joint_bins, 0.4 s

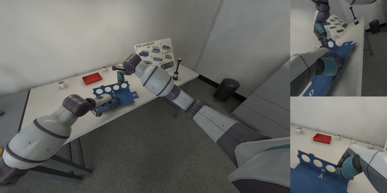R joints 76 29 -38 100 36 -79 48, 840 -84 83, 2 29 -96, 100 -3 2, 0, tips 23 56 151, 25 74 153, 8 55 81. L joints 70 39 -51 113 43 -59 17, 707 26 -3, 13 -13 -98, -74 65 -18, 0, tips 45 -95 117, 40 -137 149, 7 -50 80. Torso joints 386. Base. Head -23 45. Camera 224 -32 538, 65 -27 -71, -39 -92 0

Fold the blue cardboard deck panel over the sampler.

109 138 129 159 98 148 139 1 128 128 128 128 128 128 128 129 127 128 128 128 128 128 128 128 0 128 128 128 128 129 128 128 128 128 128 128 128 128 128 128
